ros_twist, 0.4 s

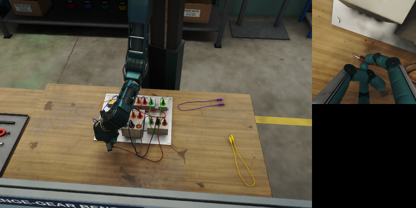R 474 10 887, 1 0 -100, -16 99 -1, 18, tips 0 30 105, 10 6 150, -10 6 150. Base. Camera 901 438 1866, -58 -27 -77, -42 91 0

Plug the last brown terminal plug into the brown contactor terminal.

twist: {linear: {x: 0.084, y: 0.007, z: -0.024}, angular: {x: -0.23, y: -0.16, z: 1.30}}
gripper: {position: 0.004}
thumb: {thumb_x: 0.000, thumb_y: 0.000, thumb_z: 0.000}
index: {index_x: 0.000, index_y: 0.000, index_z: 0.000}
middle: {middle_x: 0.000, middle_y: 0.000, middle_z: 0.000}
cmd_vel: {linear: {x: 0.000, y: 0.000}, angular: {z: 0.000}}
